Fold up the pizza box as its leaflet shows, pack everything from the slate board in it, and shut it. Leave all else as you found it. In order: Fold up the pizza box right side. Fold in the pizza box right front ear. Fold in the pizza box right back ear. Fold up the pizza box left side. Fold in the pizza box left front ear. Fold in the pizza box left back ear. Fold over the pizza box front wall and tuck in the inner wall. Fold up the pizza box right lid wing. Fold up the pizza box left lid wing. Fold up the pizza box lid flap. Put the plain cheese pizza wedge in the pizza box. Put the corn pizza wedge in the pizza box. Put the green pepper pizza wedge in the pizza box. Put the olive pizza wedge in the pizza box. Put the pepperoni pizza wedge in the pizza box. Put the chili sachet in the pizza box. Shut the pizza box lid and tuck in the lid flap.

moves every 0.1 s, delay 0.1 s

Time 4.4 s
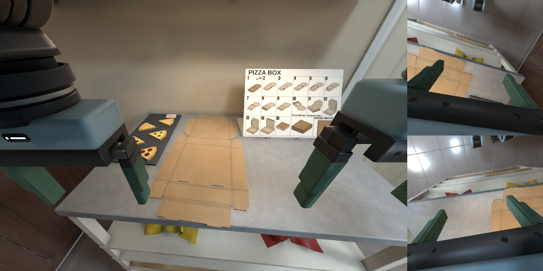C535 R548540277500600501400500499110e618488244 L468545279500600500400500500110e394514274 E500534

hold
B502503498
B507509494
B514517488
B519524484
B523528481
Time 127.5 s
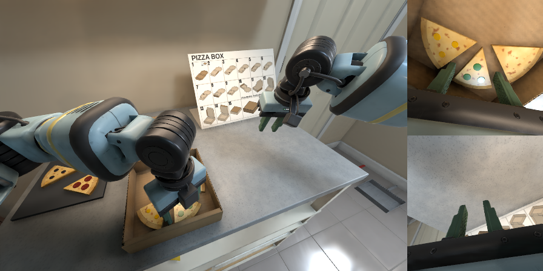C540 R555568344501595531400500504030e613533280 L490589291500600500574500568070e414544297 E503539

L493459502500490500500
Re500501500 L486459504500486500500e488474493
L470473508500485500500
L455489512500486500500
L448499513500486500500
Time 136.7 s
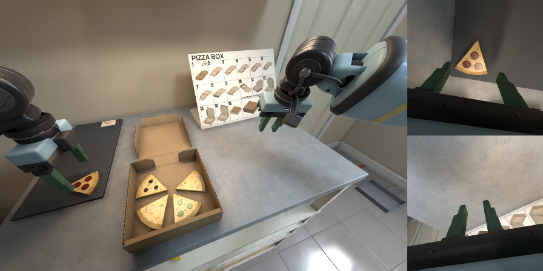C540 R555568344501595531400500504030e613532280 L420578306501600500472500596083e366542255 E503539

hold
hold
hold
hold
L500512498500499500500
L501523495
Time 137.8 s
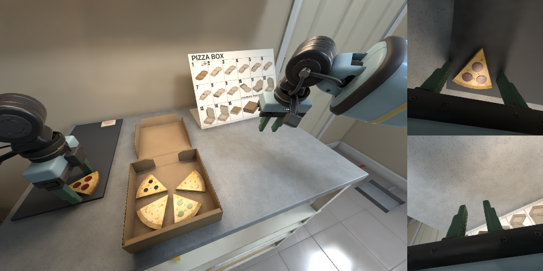C540 R555568344501595531400500504030e613532280 L420588305500600500470500595083e364546253 E503539

L500500500500500500474
hold
hold
hold
hold
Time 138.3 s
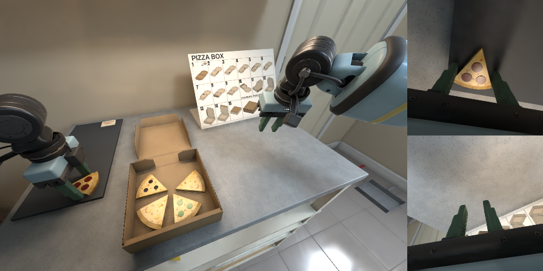C540 R555568344501595531400500504030e613532280 L420588305500600500470500595062e364546252 E503539

hold
L500500500500500500493
L500500500500500500504
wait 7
L500487500500496500500
L500475501500491500500
L504469501500486500500e504487508
L509470501500483500500
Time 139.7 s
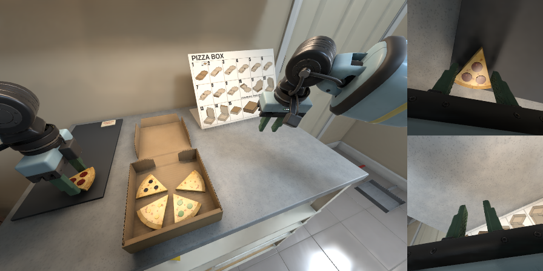C540 R555568344501595531400500504030e613532280 L420581305500600500462500592061e365545253 E503539

L517478502500481500500
L525489503499481500500
L530496504499481500500
L533499504500481500500
L535500504500481499500
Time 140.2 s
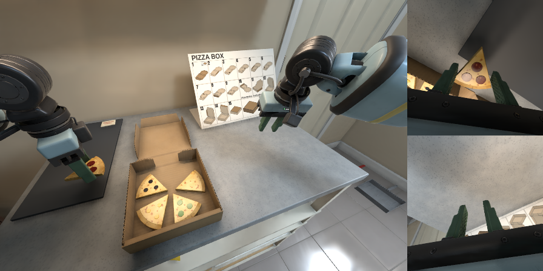C540 R555568344501595531400500504030e613532280 L432573306500600500432500573061e370540263 E503539

L535500504500480499500
L534500504500480500500e520493524
L534500504500481500500e521493522
L535500504500481500500e524494523
L535500504500481500500e526495521
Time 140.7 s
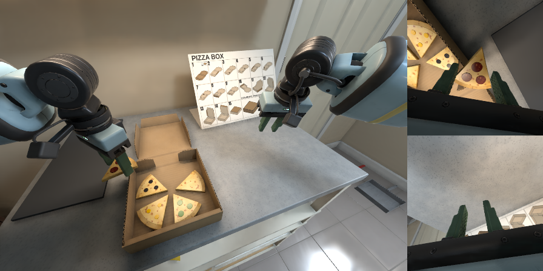C540 R555568344501595531400500504030e613532280 L451573309500600500410500544061e381537276 E503539

L534500504501481499500e525494519
L534500504501481499500e526494518
L534500504500481500500e528494518
L535499504500480500500e529494517
L535499504500480499500e529494515
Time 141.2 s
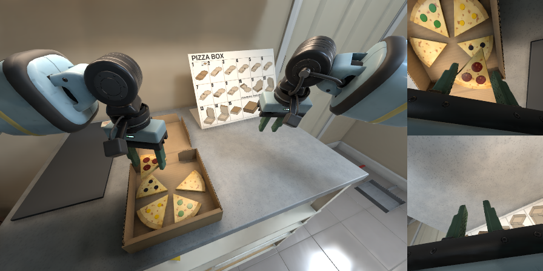C540 R555568344501595531400500504030e613532280 L469573311500600500400500510061e396534287 E503539

L532500504500482499500
L519500502500489500500
hold
L500500500
hold
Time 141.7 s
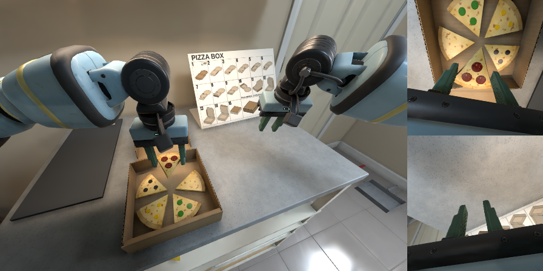C540 R555568344501595531400500504030e613532280 L480573312500600500401500488061e407532293 E503539

L500503500
L500517501
L499531502
L499532505
L499525508
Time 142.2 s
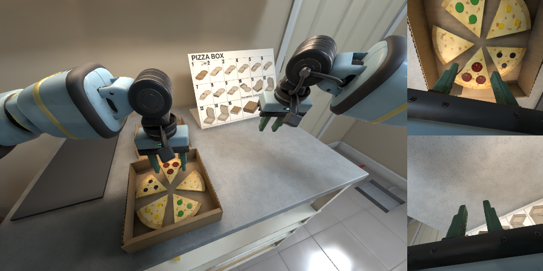C540 R555568344501595531400500504030e613532280 L480582313500600500401500489061e406535293 E503539

L500518507
L500513503500499500514
L500507500500499500509
hold
hold
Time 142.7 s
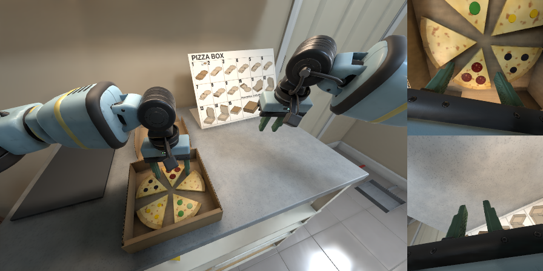C540 R555568344501595531400500504030e613532280 L480589315500600500401500488070e406541294 E503539

hold
hold
L499484501501500500500e501487499
L498467502502499500509
L493457505503498501500
L486460511504497501500
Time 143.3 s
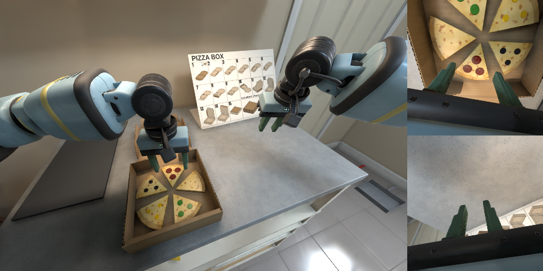C540 R555568344501595531400500504030e613532280 L479581316500600502401500487076e406537293 E503539

L474473522504496501500
L462490531503496501500
L456498535503497501500
L456500535504497501500e479502488
L457500535504497502500e484500490
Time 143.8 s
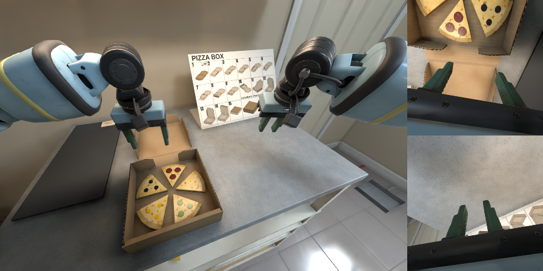C540 R555568344501595531400500504030e613533280 L461571330498600508402500481079e398533289 E503539

L457500535504497502500e486501491
L457500535504497501500e488501492
L456500535504497501500
L456500535504497501500
L457500535504497501500
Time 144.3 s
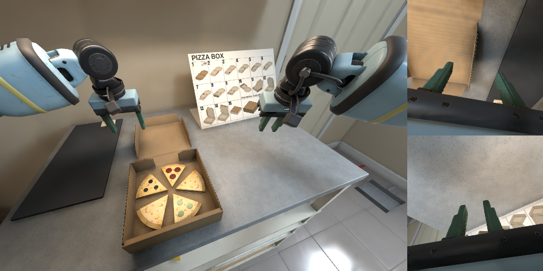C540 R555568344501595531400500504030e613532280 L438571348495599514403499475079e391533284 E503539

L457500535504497502500
L457500535504497502500
L457500535504497501500
L457499535505497501500e509496507
L458499535505497502500
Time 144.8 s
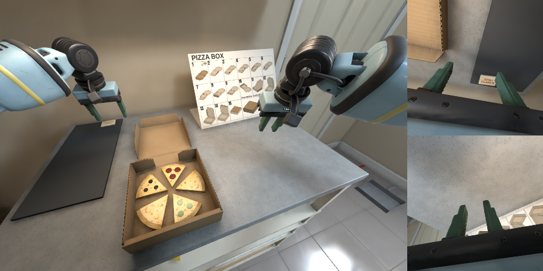C540 R555568344501595531400500504030e613532280 L414571366493598520405500469079e391535284 E503539

L460500534504497502500
L467513528505496502500
L476525521506495502500
L487521512505497501500
L496508505
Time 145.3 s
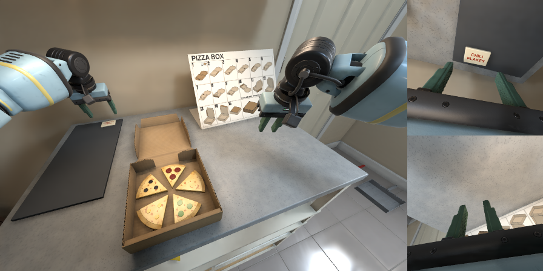C540 R555569344501595531400500504030e613533280 L396578380489596527407500463079e398537289 E503539

hold
hold
hold
hold
L501512499
L502523498
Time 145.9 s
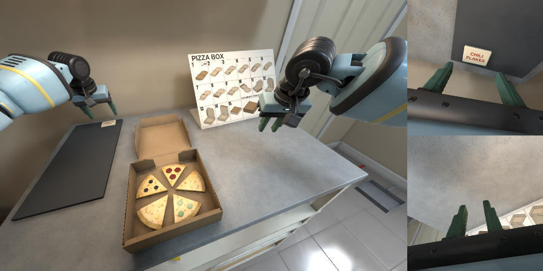C540 R555568344501595531400500504030e613533280 L396578381489595529407500463079e398538289 E503539

L501524499500501500500
L500516500
L501508500
L501502500
hold
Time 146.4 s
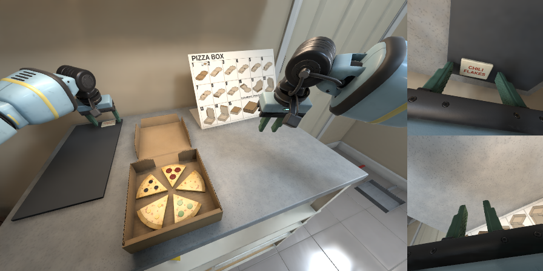C540 R555568344501595531400500504030e613533280 L396588381489595529407500463079e396542288 E503539

L500501500500500500469
hold
hold
hold
hold
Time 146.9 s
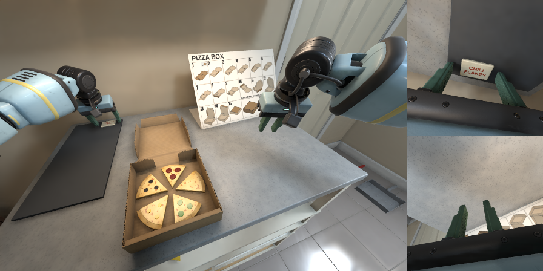C540 R555568344501595531400500504030e613533280 L396588381489595529407500463072e396543288 E503539

hold
hold
hold
hold
L499487500
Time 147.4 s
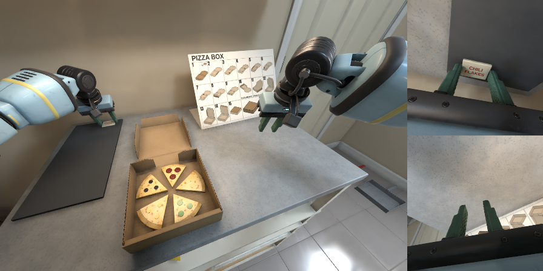C540 R555568344501595531400500504030e613533280 L396588381489595529407500463050e396543288 E503539

L501473499
L508465492e496481497
L517467484e489483491
L526478475e482490485
L534493468e480496486
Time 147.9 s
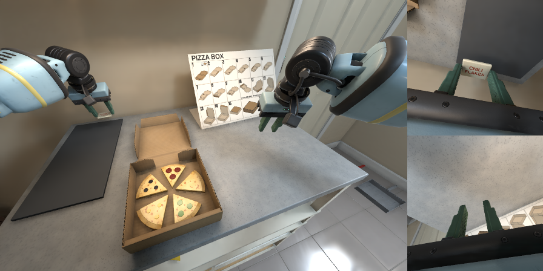C540 R555568344501595531400500504030e613533280 L401573376489595529407500463050e394536286 E503539

L537501464
L538501464
L538501464499500499500
L538501464
L538501464e496498496
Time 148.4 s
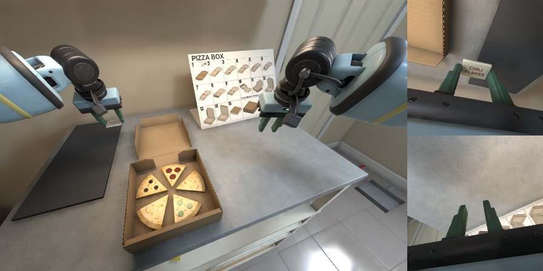C540 R555568344501595531400500504030e613533280 L421573358488595529407500463050e385536279 E503539

L538501464e499495498
L538501464
L538501464
L538500465499500499500
L538500464
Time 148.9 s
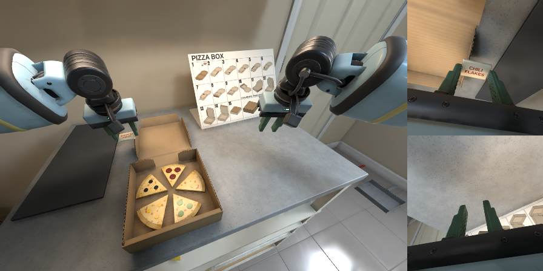C540 R555568344501595531400500504030e613532280 L441573339488595529407500463050e385534279 E503539

L538500464e512494509
L538500465e516492511
L537500465e519494513
L537500465e522493514
L537501465e527492515
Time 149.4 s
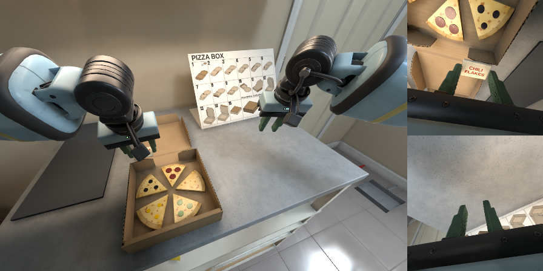C540 R555568344501595531400500504030e613532280 L462572320488595529407500463050e393531285 E503539

L537500464e529491515
L537500464e532488514
L534500467e533481510
L521500480e521483504
L507500493e507491500
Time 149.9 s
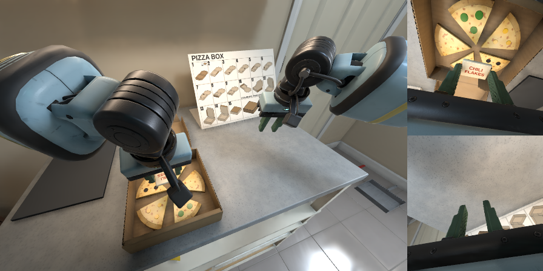C540 R555568344501595531400500504030e613532280 L481573302488595530407500463050e409524292 E503539

L500500500499500499500
hold
L500504500
L501520500
L500536500
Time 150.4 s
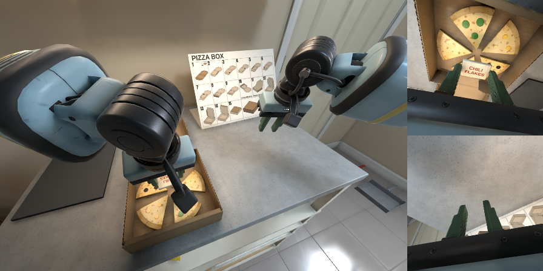C540 R555568344501595531400500504030e613532280 L481574301489595529407500463050e411523292 E503539

L500534500
L500522500500500500512
L500510499
hold
L500500500
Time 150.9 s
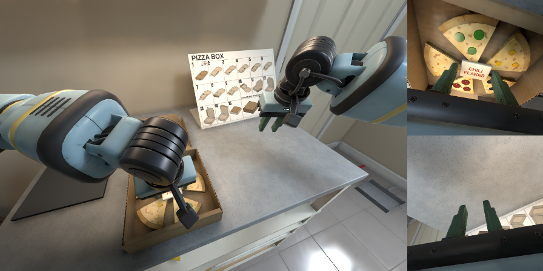C540 R555568344501595531400500504030e613532280 L481587301488595529407500463062e411530294 E503539

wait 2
L499486504
L497470508
L495460513e494479492
L494460516e493478491
L497474512
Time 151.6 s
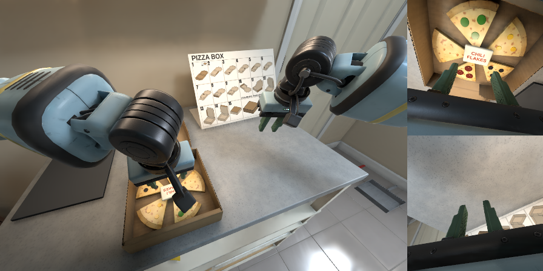C540 R555568344501595531400500504030e613532280 L480576304489595529407500463062e409525292 E503539

L499491505
hold
hold
B500500501
B498499509
